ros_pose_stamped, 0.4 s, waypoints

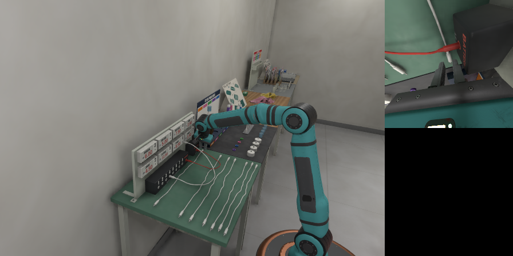R 686 -434 38, 3 -40 -92, 97 -19 12, 19. Base. Camera 470 1011 795, 18 -90 -39, -97 -22 5
pose: {position: {x: 0.6859, y: -0.4341, z: 0.0376}, orientation: {x: 0.764, y: 0.613, z: -0.113, w: 0.169}}
gripper: {position: 0.0189}
base: {forward: 0.0000, left: 0.0000, turn_left: 0.000}

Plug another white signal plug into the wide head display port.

pose: {position: {x: 0.6888, y: -0.4348, z: 0.0177}, orientation: {x: 0.764, y: 0.616, z: -0.109, w: 0.157}}
base: {forward: 0.0001, left: 0.0000, turn_left: 0.000}
